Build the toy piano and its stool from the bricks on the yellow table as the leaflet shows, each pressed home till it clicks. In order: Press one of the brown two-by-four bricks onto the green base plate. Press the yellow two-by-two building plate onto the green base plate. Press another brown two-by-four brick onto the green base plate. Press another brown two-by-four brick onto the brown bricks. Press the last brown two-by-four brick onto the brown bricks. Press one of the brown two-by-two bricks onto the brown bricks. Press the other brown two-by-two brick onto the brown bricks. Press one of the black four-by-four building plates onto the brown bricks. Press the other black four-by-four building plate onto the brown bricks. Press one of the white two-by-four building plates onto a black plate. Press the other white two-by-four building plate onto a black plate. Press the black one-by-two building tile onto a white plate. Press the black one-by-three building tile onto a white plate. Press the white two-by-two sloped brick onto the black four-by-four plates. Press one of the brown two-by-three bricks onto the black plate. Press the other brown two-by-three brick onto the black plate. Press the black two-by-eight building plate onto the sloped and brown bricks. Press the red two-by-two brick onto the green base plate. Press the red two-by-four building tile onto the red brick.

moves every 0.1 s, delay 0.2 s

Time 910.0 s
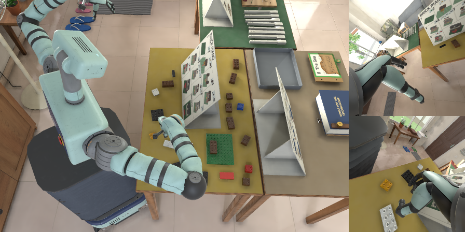C559 R484795409494599492467506594027t513512590i513566591m505536562e515731324 L415727529500600500414500449080t513510603i518411604m503410605e332721509

R490507501
R497504500
hold
hold
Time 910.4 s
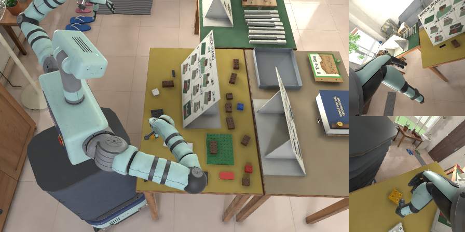C559 R474801411494599491464506593027t513512591i513566591m505536562e517739330 L415727529500600500414500449080t513510603i518411604m503410605e332721509

hold
R499504496500498499500
R498510495500497499500
R498517496
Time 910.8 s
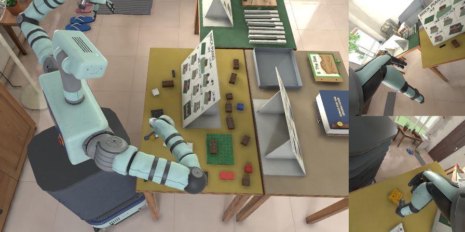C559 R474802411494599491464506593027t513512590i513566591m505536562e516739330 L415727529500600500414500449080t513510603i518411604m503410605e332721509

R499521498
R500517499
R499511499
R499506499
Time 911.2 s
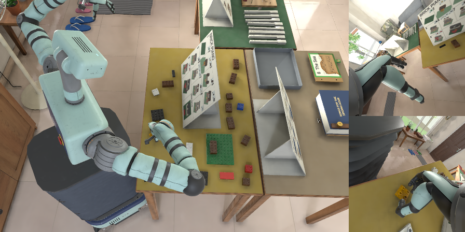C559 R474810410494599491462506592027t513512591i513566591m505536562e516744329 L415727529500600500414500449080t513510603i518411604m503410605e332721509

R500503499
hold
R500502498500500500500i500501502
hold
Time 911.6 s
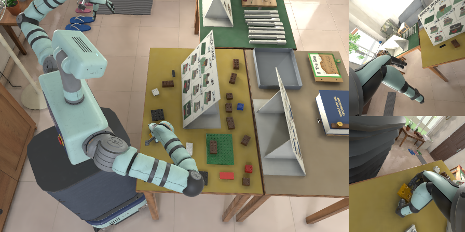C559 R474813410495599491462506592026t513512591i513566590m505536562e515747329 L415727529500600500414500449080t513510603i518411604m503410605e332721509

Ri499502503
hold
R500501498
Rt500502500i500499502
Rt500505500i500496501
hold
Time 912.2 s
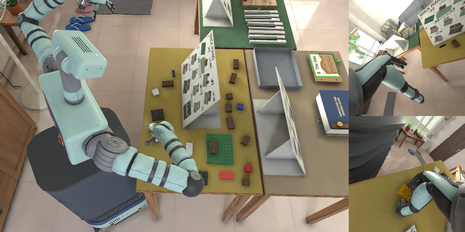C559 R474813410494599492462505592026t513512591i513565590m505536562e515747329 L415727529500600500414500449080t513510603i518411604m503410605e332721509

Ri501496501
Rt501502500i501496501
Ri501496501
Rt500496500i500496501
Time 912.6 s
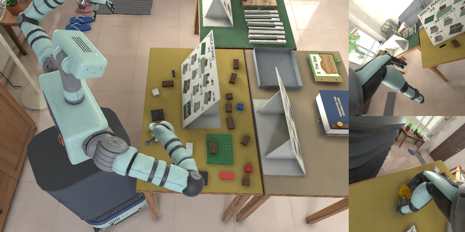C559 R474813411494599492462505592020t513517590i514562590m505536562e515747329 L415727529500600500414500449080t513510603i518411604m503410605e332721509

Ri500496501
Ri500496501
Ri500496501
Ri500496501
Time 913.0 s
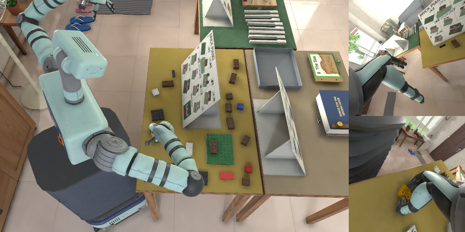C559 R474813410494599492461506592020t513514591i514558590m505536562e515747329 L415727529500600500414500449080t513510603i518411604m503410605e332721509

Ri500496501
Rt500501500i500501501
Rt500503499i500500501m500500499
Rm500500498
Ri500499500m500500497
Rt500502500
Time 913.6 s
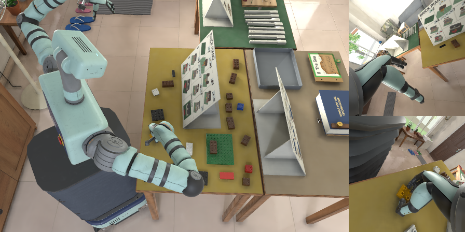C559 R474813410494599492461506592019t513515590i515555591m505536561e515747329 L415727529500600500414500449080t513510603i518411604m503410605e332721509

Rm500500498
Rm500501498
hold
R500499499
R500497499
R500495499
R499493499i500497500
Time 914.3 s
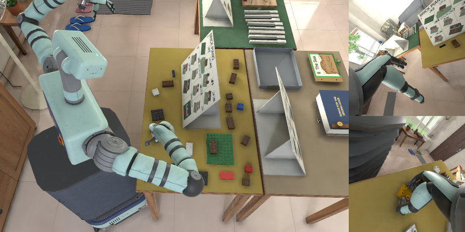C559 R474813410494599491461506592018t513516591i515556591m505537557e515747329 L415727529500600500414500449080t513510603i518411604m503410605e332721509

R499489499
R502485499
R511486497500502500500
R522488494499504501500
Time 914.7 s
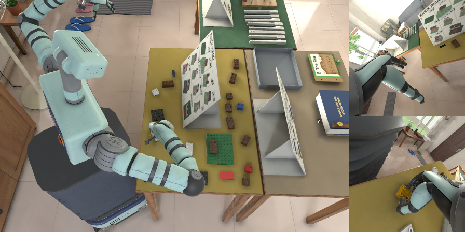C559 R474809410495599491462506592018t513516591i514556592m505537557e515745329 L415727529500600500414500449080t513510603i518411604m503410605e332721509

R536488491499506502500
R547487489499507502500
R552488488498508502500
R554489487498509502500
